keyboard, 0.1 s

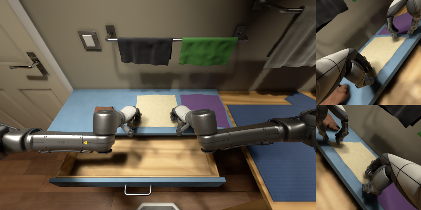R 93 555 392, -5 99 15, -36 -16 92, 32, tips 15 27 134, 25 75 136, 6 75 135, -12 76 131. L -113 555 389, 5 99 15, -37 16 -92, 22, tips 15 -32 135, 25 -70 136, 6 -70 135, -11 -70 131. Base. Head 0 47. Camera 1412, 0 73 68, 100 0 0

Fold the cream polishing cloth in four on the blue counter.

R> s1 e2 z4 thumb 0 -1 0 L> s1 q2 z4
